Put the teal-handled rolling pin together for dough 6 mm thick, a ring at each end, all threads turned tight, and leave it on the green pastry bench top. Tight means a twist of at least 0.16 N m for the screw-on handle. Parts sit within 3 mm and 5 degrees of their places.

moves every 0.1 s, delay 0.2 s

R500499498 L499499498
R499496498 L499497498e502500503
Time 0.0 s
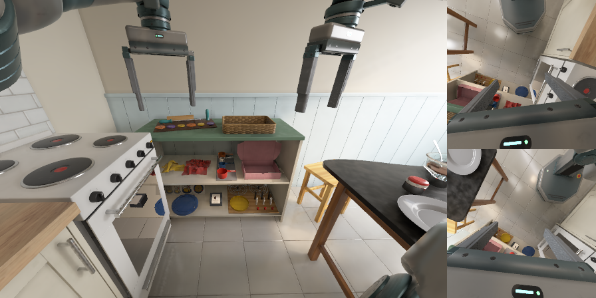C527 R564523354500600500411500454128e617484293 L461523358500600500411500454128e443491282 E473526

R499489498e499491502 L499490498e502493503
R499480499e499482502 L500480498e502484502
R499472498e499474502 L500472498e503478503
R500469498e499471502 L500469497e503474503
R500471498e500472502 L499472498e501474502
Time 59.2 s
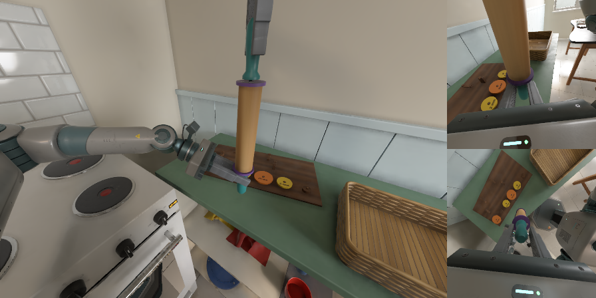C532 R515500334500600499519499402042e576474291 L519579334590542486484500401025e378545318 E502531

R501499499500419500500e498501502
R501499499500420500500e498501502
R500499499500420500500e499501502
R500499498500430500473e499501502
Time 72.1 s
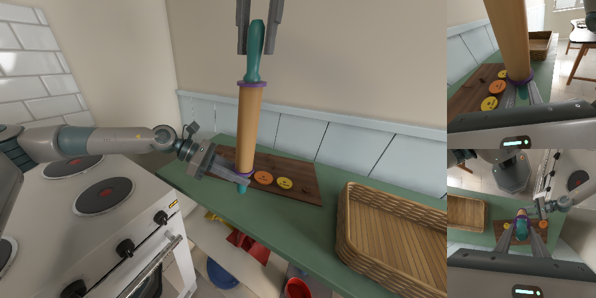C532 R515500334500600500410500544042e574468283 L519579334590542486485500401025e378545318 E502531

R501500498500420499500e502513517
R501499498500420500500e500507509
R501499498501421500500e499504505
R501499498500421500500e499502503
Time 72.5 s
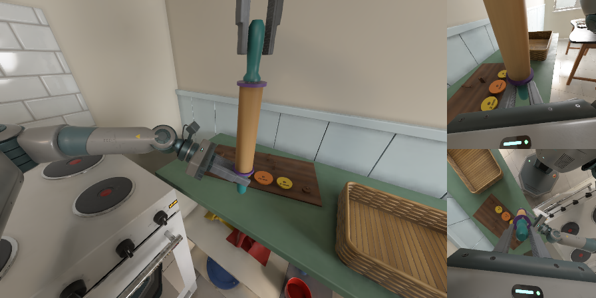C532 R515500334500600500407500462042e577473290 L519579334590542486485500401025e378545318 E502531

R501499498501421500500e499502502
R501499498500420499500e498501502
R501499498500420500500e498501502
R501499498500420500500e498501502
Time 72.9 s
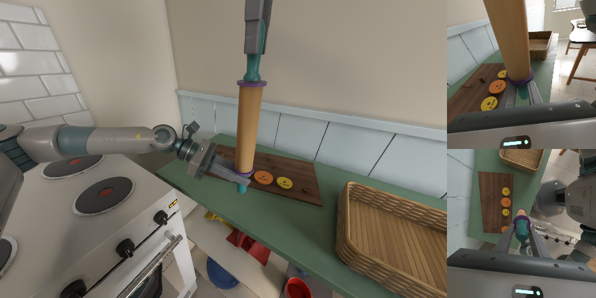C532 R515500334500600500466500406042e577473291 L519579334590542486484500401025e378545318 E502531

R501499499500421500500e499501502
R501499499501421500500e499501502
R501499499501421500500e499501502
R500499498501420500500e499501502
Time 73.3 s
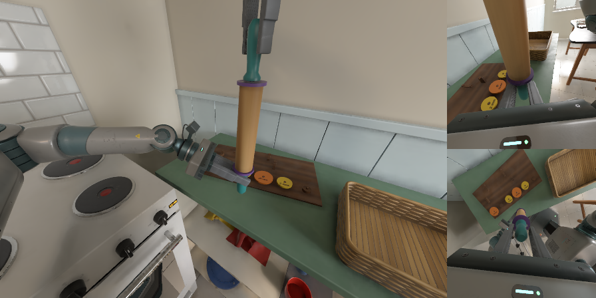C532 R516500334500600500549500413042e577473291 L519579334590542486484500401025e378545318 E502531

R501499498500420500500e499501502
R501499498500422500474e499501502
R501500498500439500500
R501500498500462500500
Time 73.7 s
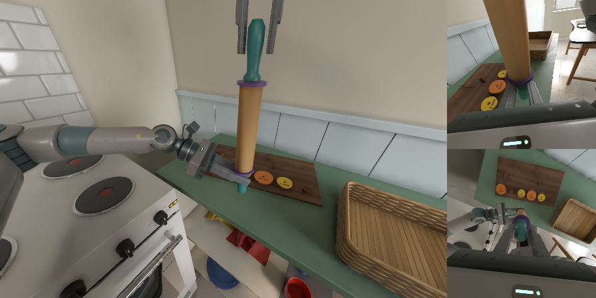C532 R515500334500600500598500478042e577473290 L519579334590542486484500401025e378545318 E502531

hold
R501499499500495500500e498500500
R501499499500517500500e497495494
R500499498500542500500
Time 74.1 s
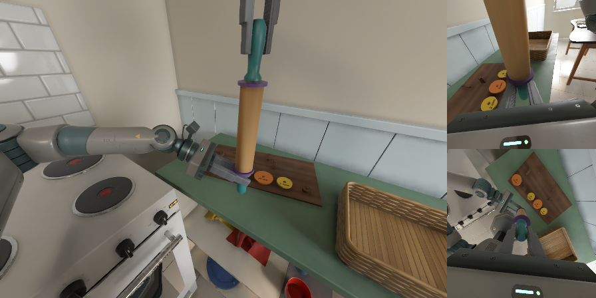C532 R515500334500600500595500530029e577474291 L519579334590542486485500401025e378545318 E502531

R500499498500562500500e493487482
R500499498500573500500
R501499498501577500500e489484476
R501499499501579500500e488484476
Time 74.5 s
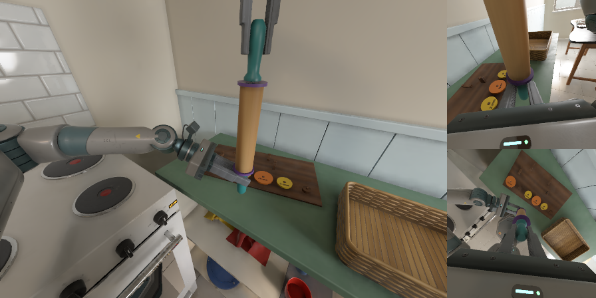C532 R515500334500600500600500499029e576472288 L519579334590542486484500401025e378545318 E502531

R502499499501579500500e485484475
R502499499501579500500e483485475
R502499499500579500500
R501499499500579500500e478487476
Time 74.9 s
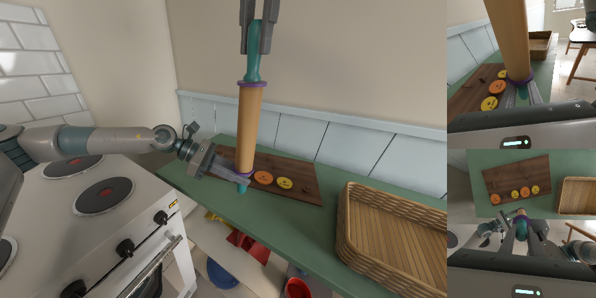C532 R515500334500600500568500426029e573466280 L519579334590542486484500401025e378545318 E502531

R501499499500577499500e482490483
R501499498500574499500e487493489
R501499498500572499500e493497496
R502500499500570499500e496500500
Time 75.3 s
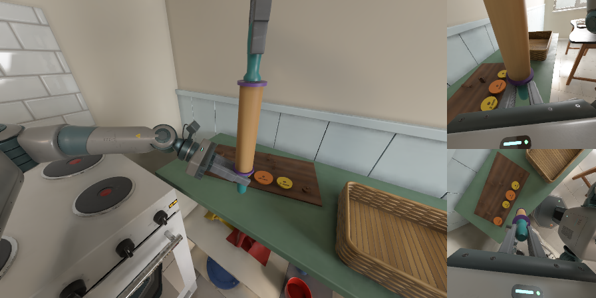C532 R515500334499600500490500400029e568462273 L519579334590542486484500401025e378545318 E502531

R502500499500569499500e497502502
R502500499500569499500e498502503
R501499498500569500500e498501502
R501499498500569500500e498501502
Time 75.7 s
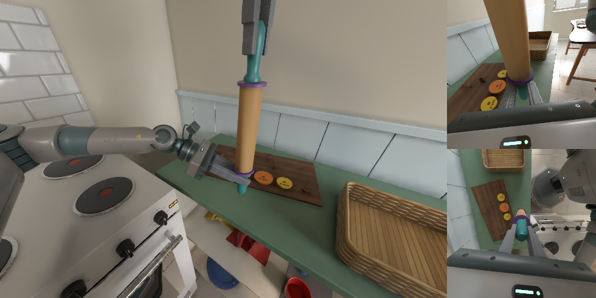C532 R515500334499600500425499434029e567461271 L519579334590542486484500401025e378545318 E502531

R502499498500569500500e498501502
R501500498500569499500e498502503
R501500499500569499500e497501503
R501500499500569499500e497501503
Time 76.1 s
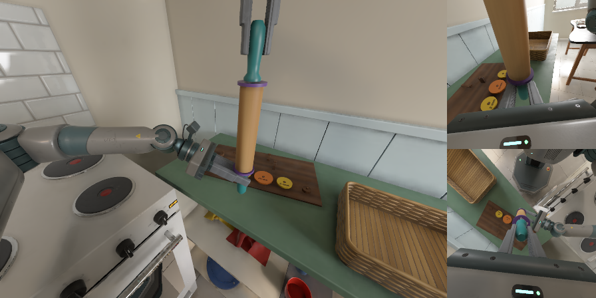C532 R515500334499600500400499501029e567461271 L519579334590542486484500401025e378545318 E502531

R502500498500569499500e498501503
R502499498500569500500e498502503
R502499498500569500500e498501502
R502499498500569500500e497501503
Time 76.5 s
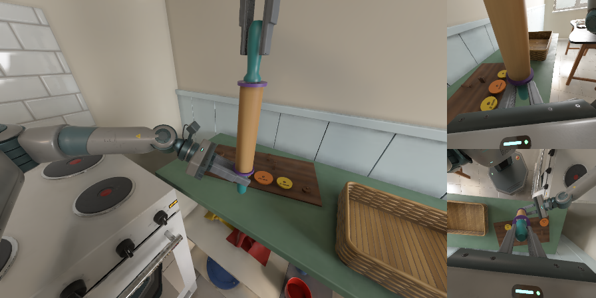C532 R515500334499600500427499568029e567461271 L519579334590542486484500401025e378545318 E502531

R501499498500569500500e497501503
R501500498500569500500
R501500498500560500500
R501499498500541499500
